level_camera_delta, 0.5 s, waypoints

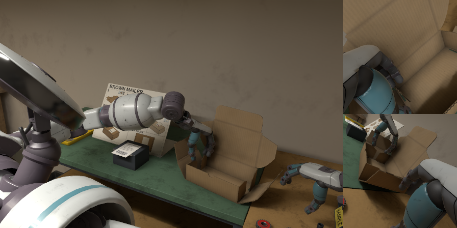R 427 538 753, -16 92 34, -41 -38 83, 89, tips 22 6 153, 29 116 155, 6 115 154. L 137 538 1008, 6 100 -4, -82 2 -57, 52, tips 21 -22 153, 30 -94 154, 6 -94 155. Base. Camera 1470, 1 34 94, 100 -3 0

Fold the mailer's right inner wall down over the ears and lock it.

R489516512500500500490t500503500i500493499m500493500 L500510502499500501506t500501500i500500500m499492503 B500500500
